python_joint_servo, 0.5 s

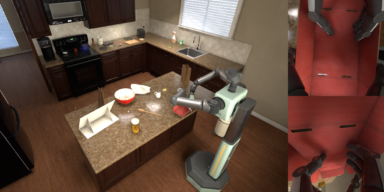R joints 97 28 -125 93 -35 29 -27, 495 -43 941, -23 47 -85, -97 -18 16, 50, tips 0 -34 145, 23 35 147, 0 34 147, -23 34 147. L joints 86 33 -102 106 -57 -4 165, 498 41 951, 6 -34 -94, -99 -10 -3, 126, tips 0 100 127, 23 -97 132, 0 -101 130, -23 -104 127. Torso joints 821. Base. Camera -435 1450 2303, 63 -51 -59, -63 -78 0
right.servo_j([1.699, 0.480, -2.190, 1.626, -0.618, 0.498, -0.463])
right.gripper.move(0.050)
right.move_thumb(0.000, -0.034, 0.145)
right.move_index(0.023, 0.035, 0.147)
right.move_middle(0.000, 0.034, 0.147)
right.move_ring(-0.023, 0.034, 0.147)
left.servo_j([1.503, 0.580, -1.779, 1.843, -1.002, -0.067, 2.888])
left.gripper.move(0.126)
left.move_thumb(0.000, 0.100, 0.127)
left.move_index(0.023, -0.097, 0.132)
left.move_middle(0.000, -0.101, 0.130)
left.move_ring(-0.023, -0.104, 0.127)
torso.move(0.821)
base.move(0.000, 0.000, 0.000)

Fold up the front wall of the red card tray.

right.servo_j([1.673, 0.469, -2.197, 1.603, -0.612, 0.497, -0.465])
right.gripper.move(0.067)
right.move_thumb(0.000, -0.050, 0.146)
right.move_index(0.023, 0.037, 0.148)
right.move_middle(0.000, 0.035, 0.147)
left.servo_j([1.496, 0.579, -1.779, 1.826, -1.001, -0.041, 2.883])
left.move_index(0.023, -0.096, 0.133)
left.move_middle(0.000, -0.100, 0.131)
left.move_ring(-0.023, -0.100, 0.130)
torso.move(0.819)
